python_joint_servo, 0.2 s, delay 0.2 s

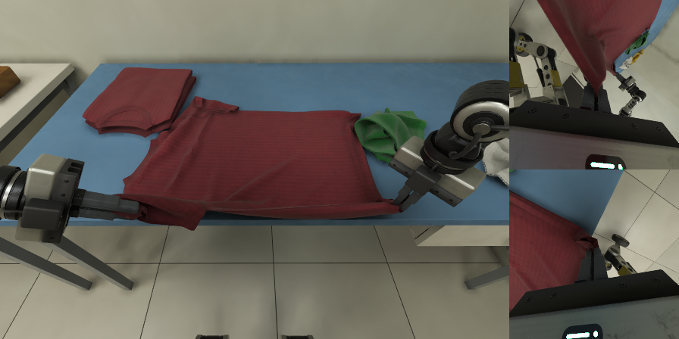R joints 96 70 -110 122 -95 77 103, 358 -288 890, 0 0 -100, -78 -63 0, 3. L joints 57 95 -80 131 -44 40 35, 303 200 950, 15 -82 -56, 49 -43 76, 3. Torso joints 403. Base. Head 0 50. Camera 117 0 1272, 64 0 -77, 0 -100 0
right.servo_j([1.682, 1.227, -1.912, 2.125, -1.665, 1.351, 1.790])
right.gripper.move(0.003)
left.servo_j([1.002, 1.662, -1.397, 2.280, -0.764, 0.701, 0.616])
left.gripper.move(0.003)
torso.move(0.403)
base.move(0.000, 0.000, 0.000)
head.move(0.001, 0.872)

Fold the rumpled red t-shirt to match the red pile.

right.servo_j([1.751, 1.182, -1.944, 2.061, -1.607, 1.359, 2.007])
right.gripper.move(0.001)
left.servo_j([1.076, 1.541, -1.262, 2.229, -0.978, 0.824, 1.149])
left.gripper.move(0.000)
torso.move(0.400)
head.move(0.001, 0.873)
